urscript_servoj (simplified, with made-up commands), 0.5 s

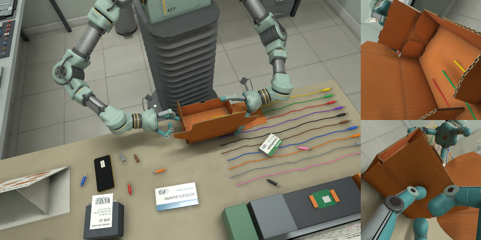R joints 34 58 -53 95 150 -57 -6, 460 -182 107, 15 93 -35, 92 0 39, 9, tips 0 0 147, 16 9 108, -17 10 109. L joints 41 27 -48 71 144 -84 -2, 495 22 87, -16 -95 -27, -83 28 -48, 142, tips 0 100 134, 84 -48 137, -91 -52 132. Torso joints 399. Base. Camera 926 -297 944, -47 13 -87, 38 92 -7
right: servoj([0.5922, 1.0154, -0.9253, 1.6639, 2.6160, -1.0027, -0.1055])
right: rq_move(238)
right: set_thumb([0.000, 0.000, 0.147])
right: set_index([0.016, 0.009, 0.108])
right: set_middle([-0.017, 0.010, 0.109])
left: servoj([0.7169, 0.4675, -0.8311, 1.2478, 2.5103, -1.4684, -0.0398])
left: rq_move(0)
left: set_thumb([0.000, 0.100, 0.134])
left: set_index([0.084, -0.048, 0.137])
left: set_middle([-0.091, -0.052, 0.132])
set_torso([0.399])
set_base([0.000, 0.000, 0.0000])

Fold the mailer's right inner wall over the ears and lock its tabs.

right: servoj([0.6023, 1.0093, -0.9443, 1.6626, 2.6245, -0.9878, -0.0418])
right: rq_move(239)
right: set_thumb([0.000, 0.000, 0.146])
right: set_middle([-0.017, 0.009, 0.109])
left: set_thumb([0.000, 0.100, 0.135])
left: set_index([0.083, -0.048, 0.138])
left: set_middle([-0.089, -0.051, 0.133])
set_base([0.000, 0.000, 0.0002])
